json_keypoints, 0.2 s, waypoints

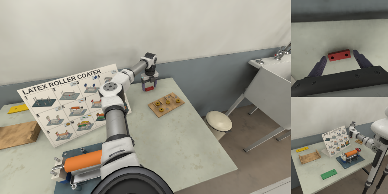R 873 -223 22, 0 0 -100, 18 -98 0, 84. Base. Head -15 45. Camera 249 -22 580, 68 -19 -71, -26 -96 0
{"arm": {"points": [872.3, -222.8, 142.2, 863.0, -171.6, 22.2, 882.3, -274.2, 22.3]}, "base": [0.0, 0.0, 0.000], "head": [-0.268, 0.788]}

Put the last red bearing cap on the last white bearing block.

{"arm": {"points": [872.0, -222.7, 135.5, 862.9, -171.5, 15.4, 882.2, -274.1, 15.6]}, "base": [0.0, 0.1, 0.000]}
